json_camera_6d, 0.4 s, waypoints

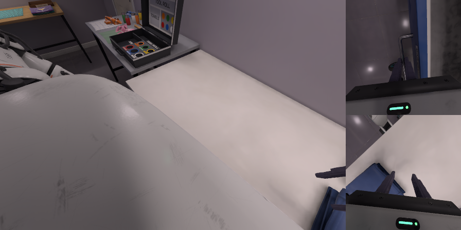R 422 200 305, 0 57 82, 13 -81 57, 60. L -259 82 718, 0 57 82, 79 -50 35, 12. Base. Head 45 55. Camera 1356, 0 -57 -82
{"right": {"position": [0.422, 0.200, 0.305], "rotation": [-0.991, -0.109, 0.076, 0.133, -0.812, 0.568], "gripper": 0.060}, "left": {"position": [-0.259, 0.082, 0.718], "rotation": [-0.612, -0.652, 0.448, 0.791, -0.505, 0.346], "gripper": 0.012}, "base": [0.000, 0.000, 0.000], "head": [0.786, 0.960]}

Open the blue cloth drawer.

{"right": {"position": [0.422, 0.200, 0.304], "rotation": [-0.991, -0.109, 0.076, 0.133, -0.812, 0.568], "gripper": 0.060}, "left": {"position": [-0.338, 0.129, 0.685], "rotation": [-0.611, -0.658, 0.439, 0.791, -0.497, 0.356], "gripper": 0.008}, "base": [0.000, 0.000, 0.000], "head": [0.786, 0.960]}
